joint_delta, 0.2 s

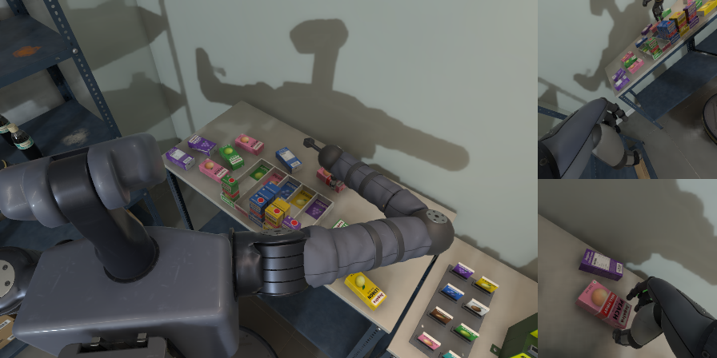R joints 42 78 -55 111 39 -80 90, 484 -477 38, 0 0 -100, 60 -80 0, 38, tips 15 11 124, 15 83 126, 6 44 74, -10 40 66, -21 39 59. L joints 112 99 -102 127 106 -65 -21, 380 338 180, 0 0 -100, -67 74 0, 37, tips 15 -11 124, 15 -83 125, 6 -43 74, -10 -40 66, -22 -39 59. Torso joints 717. Camera -191 -190 877, 64 -4 -77, -8 -100 -1

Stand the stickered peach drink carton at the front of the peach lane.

R491496495496490505508493t500505500i500495500m500500500r500501499l500500500 L500500500500500500500501t500500500i500500500m500499500r500499499l500500499
